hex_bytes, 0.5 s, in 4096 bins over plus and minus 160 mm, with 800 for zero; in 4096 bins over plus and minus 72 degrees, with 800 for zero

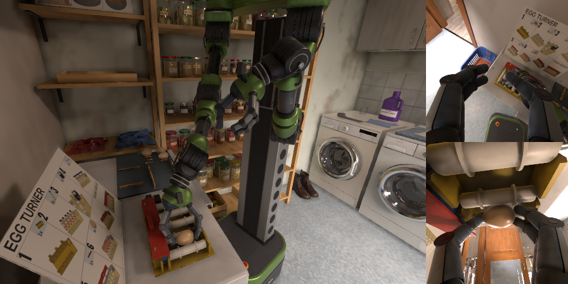R -77 486 457, 20 88 -44, 92 -1 40, 51, tips 0 -33 145, 12 36 147, -12 34 146. L 41 149 474, -43 71 -55, -79 0 61, 29, tips 0 24 146, 12 -23 146, -12 -23 147. Base. Camera 1388, 1 37 93, 100 -2 0

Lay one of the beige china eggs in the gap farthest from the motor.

7E98207AE8008008007708007827FE800834801800853801800800800800800800C3F800800800800800800800800800800800800
